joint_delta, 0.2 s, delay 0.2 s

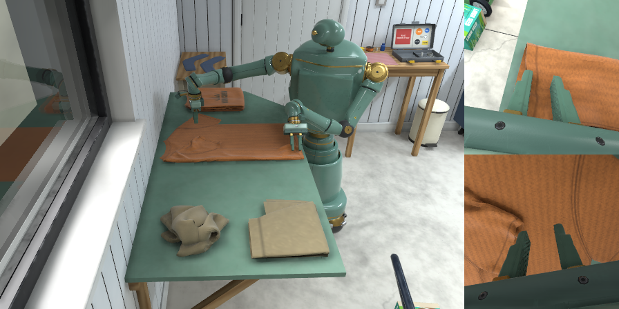R joints 46 72 -15 77 117 -131 99, 457 -604 92, 1 -1 -100, -86 -50 0, 32. L joints 44 -14 -67 95 38 -152 138, 469 -69 29, 68 25 -69, 34 -94 0, 25. Torso joints 234. Base. Camera 2073 137 1039, -79 -26 -55, -32 95 0

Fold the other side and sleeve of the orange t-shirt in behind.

R501499500499499500500500 L501500500499500501500500 B494498500
